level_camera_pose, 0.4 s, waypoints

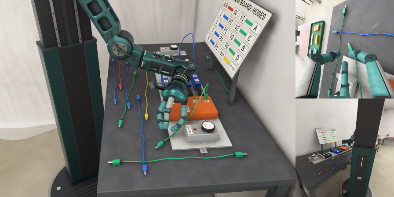R 66 580 725, -26 69 -68, 24 72 65, 27, tips 0 -22 152, 18 11 152, -19 11 152. Base. Camera 647, 0 54 84, 100 0 0
R516645431474569432524572565027t500500500i500500500m500500500 B500500500

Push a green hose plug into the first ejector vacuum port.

R516648431474569433525572565026t500501500i500500499m500499500
